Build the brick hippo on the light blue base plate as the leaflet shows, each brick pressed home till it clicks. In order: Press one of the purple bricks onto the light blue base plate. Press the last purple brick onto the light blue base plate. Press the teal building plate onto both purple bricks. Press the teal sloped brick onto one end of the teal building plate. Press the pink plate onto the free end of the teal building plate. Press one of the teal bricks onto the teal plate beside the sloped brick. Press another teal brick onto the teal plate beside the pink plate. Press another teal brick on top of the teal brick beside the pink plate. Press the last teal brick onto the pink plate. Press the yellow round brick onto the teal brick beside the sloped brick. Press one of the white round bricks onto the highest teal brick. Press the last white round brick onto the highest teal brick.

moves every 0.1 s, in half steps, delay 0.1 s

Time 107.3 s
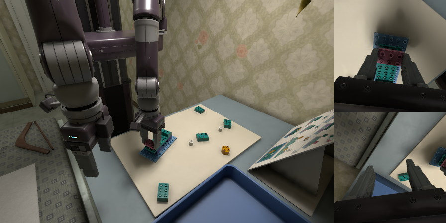C533 R460580316500600500511500599064e443463346 L487611363501600500417501556047e486492396

L502508500500496502500
L504512503500496502500
L503510505
L501510504
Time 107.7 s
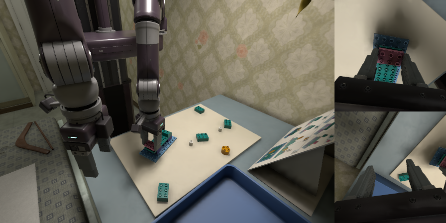C533 R460580315500600500511500599064e443463346 L487613363500600500416500554047e486493395

L501512504
L501518504
L501524504
L501526504
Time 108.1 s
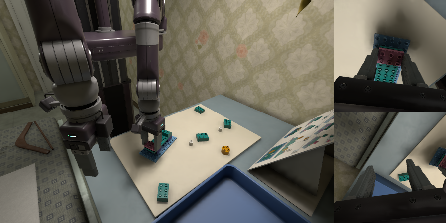C533 R460580316500600500511500599064e443463346 L487613363501600500416501554047e486494395

hold
L499512504
L499504504
L501500504
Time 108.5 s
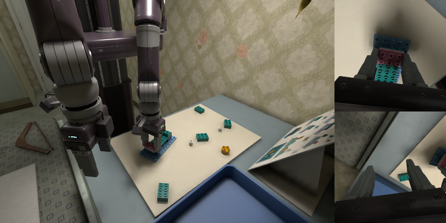C533 R460580316500600500511500599064e443463346 L487614363500600500416500554047e487495395

L501498504
hold
hold
hold
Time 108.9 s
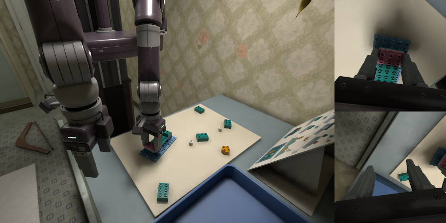C533 R460580315500600500511500599064e443463346 L487614363500600500416500554047e487495395

hold
hold
hold
L501500504500500500517
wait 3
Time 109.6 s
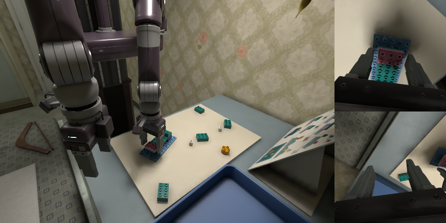C533 R460580316500600500511500599064e443463346 L488615363500600500416500554064e487495395

L500494502
L500488502
L504476509
L514460521500502500500
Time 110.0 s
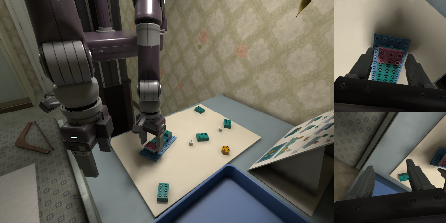C533 R460580315500600500511500599064e443463346 L488613363500600500416500554064e487494395

L533456541500506500500
L553464572500510500500
L569478593500512500500
L576488601500514498500
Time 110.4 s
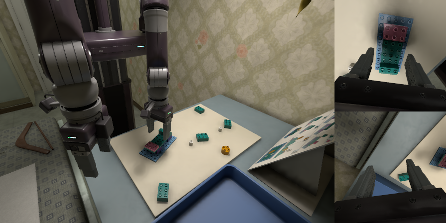C533 R460580316500600500511500599064e443463346 L495605374499600500419500558064e491484399

L578494603502514498500
L576498603502514498500
L576502601502512498500e568492548
Re500502498 L576504601500512498500e564502568
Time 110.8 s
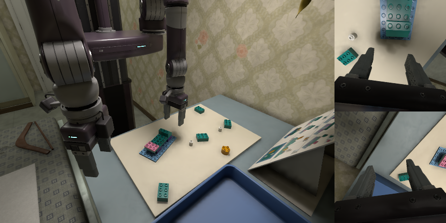C533 R460580316500600500511500599064e443463346 L511604394500600500425500566064e504478407

L578506603500514498500e565504572
L578508603502514498500e571506565
L576510603502514500500
L576512599502512500500
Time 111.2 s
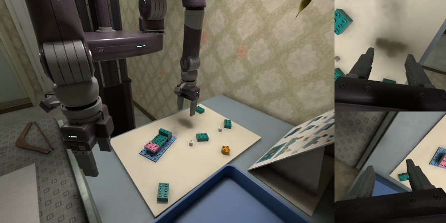C533 R460580316500600500511500599064e443462346 L526606415500600500431500573064e519478419

L578514599502512498500
L578516599503514496500
L568520589503512496500
L552522567502508498500
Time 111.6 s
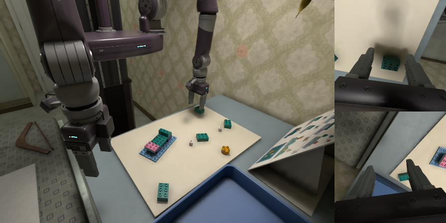C533 R460580316500600500511500599064e443462346 L541609435500600499438500579064e534482437

L535518539502506498500
hold
L506500503
hold
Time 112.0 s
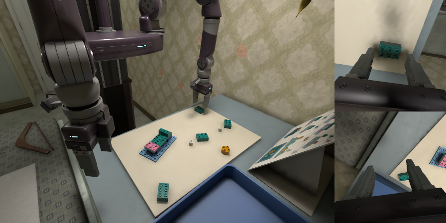C533 R461580316500600500511500599064e443463346 L547613442500600500441500581064e539486445

hold
hold
hold
L498500500
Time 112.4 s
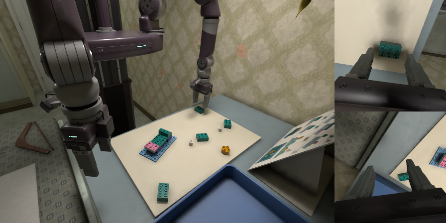C533 R460580316500600500511500599064e443463346 L547613442500600500441500581064e538486445

hold
L498498500
hold
hold
L498512500
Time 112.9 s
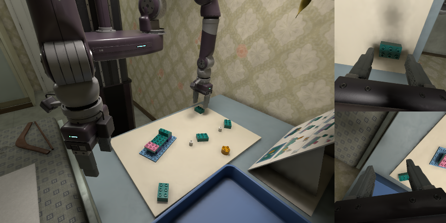C533 R460580316500600500511500599064e443463346 L547613441500600500441500581064e538486445

L498526500
L498532500
L498526502
L498518502
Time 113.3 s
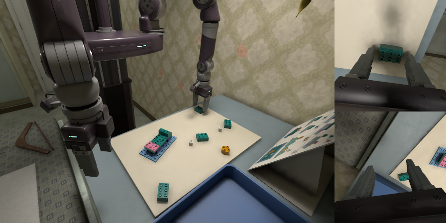C533 R460580316500600500511500599064e443463346 L547617441500600500441500581064e538490444

L500508500
hold
hold
hold
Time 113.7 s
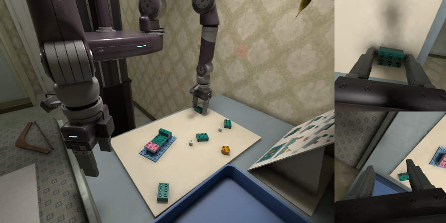C533 R460580316500600500511500599064e443463346 L547620441500600500441500581064e538493444

L498500502498498500460
L498500502498498500460
L498498502500500500460
L498498502500500500490
L493488493500500500490
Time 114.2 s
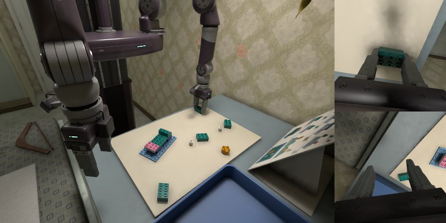C533 R460580316500600500511500599064e443463346 L547620441500600500440500580047e539493444

L481470480500498500490
L463458458500494500500
L444456434500488500500
L429462417500486500500
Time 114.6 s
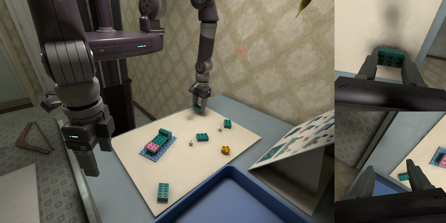C533 R460580316500600500511500599064e443463346 L544615437500600500439500579047e535488441

L424468410498486500500
Re500502500 L422472409498486502500e450474421
L420476411498486502500e453476419
L420480409498486502500e445482426
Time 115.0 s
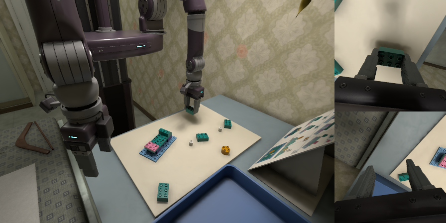C533 R460580316500600500511500599064e443463346 L530608419502600501431500572047e519482429

L420482411498486502500e441486435
Re500500500 L418484410499486504500e439492445
L420484409499486504500
L420488407497484504500
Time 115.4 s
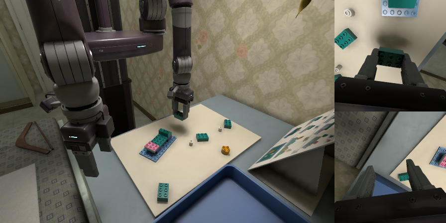C533 R460580316500600500511500599064e443463346 L515604400502600501424501565047e506479417

L422492407498484502500
L432502419500486502500
L449512439500490502500
L468516465
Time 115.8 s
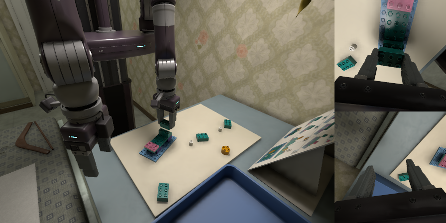C533 R460580316500600500511500599064e443463346 L500603381502600502417501556047e494481408

L487508485
hold
hold
hold
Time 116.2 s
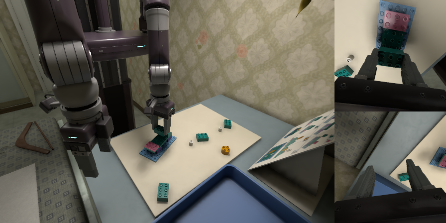C533 R460580316500600500511500599064e443462346 L496605376501600501416500555047e492484406

hold
L500508502500498500500
L498516502500496500500
L498520502
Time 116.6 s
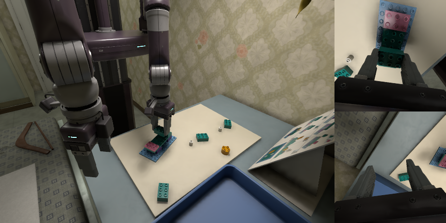C533 R460580316500600500511500599064e443463346 L496606376501600501416500554047e492485406

L500516502
L501514504
L501514504
L501514504
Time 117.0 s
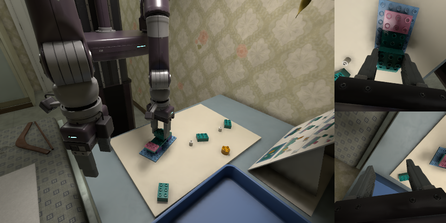C533 R460580316500600500511500599064e443463346 L496610376501600501415500553047e492488405

L500512502
L500510502
L500512502
L500518502
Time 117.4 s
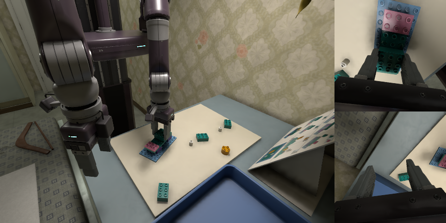C533 R460580316500600500511500599064e443463346 L496612376501600501415500553047e492490404

L500520502
hold
hold
L499510504
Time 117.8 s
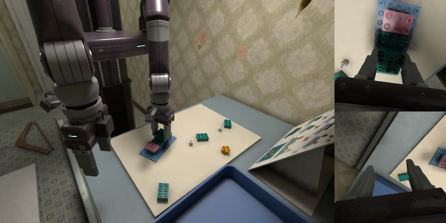C533 R460580316500600500511500599064e443463346 L496612376501600501415500553047e492491404

L499502504
L499500504
hold
hold
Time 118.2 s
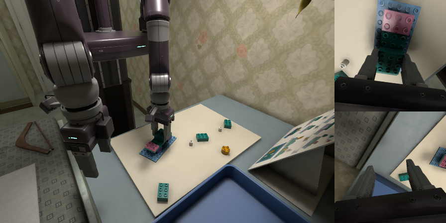C533 R460580315500600500511500599064e443463346 L496612376501600501415500553047e492491404

hold
L500500502500500500518
hold
L500500502
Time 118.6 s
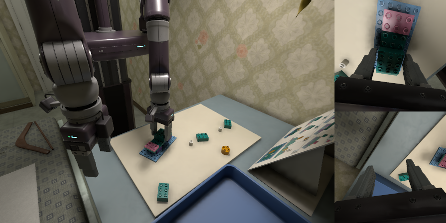C533 R460580316500600500511500599064e443462346 L496613376501600501415500553065e492491404

hold
hold
L500492502
L502484502
L513468507500506500500
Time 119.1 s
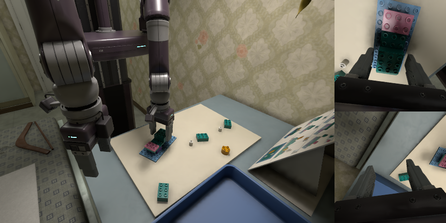C533 R460580316500600500511500599064e443462346 L496612376501600501415500553065e492491404

L529456516500514500500
L564462527500530500500
L598478542500544500500
L615492547500550500500
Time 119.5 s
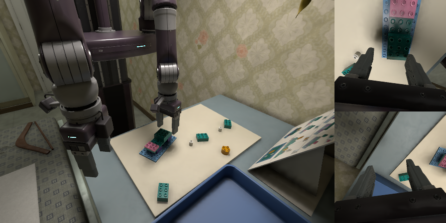C533 R460580316500600500511500599064e443463346 L505605380501600500424500566065e496484407

L619498550500552498500
Re500502498 L619502550502554498500e575508535
L618504552502554498500
L617506549500554498500
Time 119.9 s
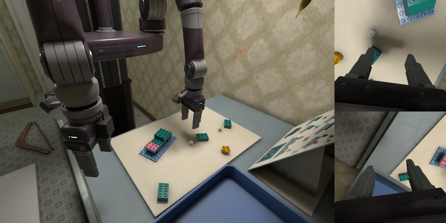C533 R460580316500600500511500599064e443462346 L529604390500600500454500589065e512483413

L619508550501554496500
L619510550501552496500
L617512549500552498500
L615516549500552498500
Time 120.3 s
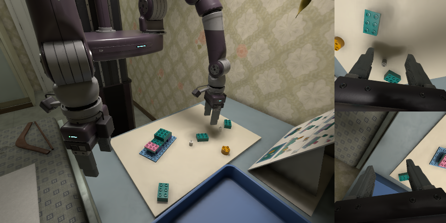C533 R460580316500600500511500599064e443462346 L553606399500600499490501600065e528486421

L611520546502552498500
L590522538503542496500
L564522529501528496500
L531514516500514498500
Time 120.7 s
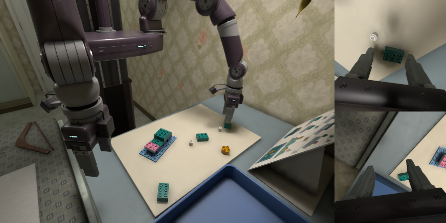C533 R460580316500600500511500599064e443462346 L573611407499600500523500597065e540494428

L509504506500506498500
hold
hold
hold
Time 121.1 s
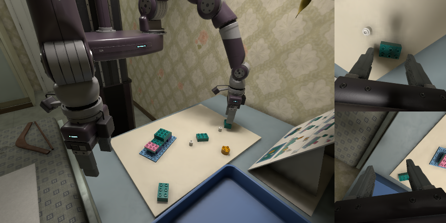C533 R460580316500600500511500599064e443462346 L576612409500600500527500596065e542497429

hold
L498514500
L498530500
L498534502
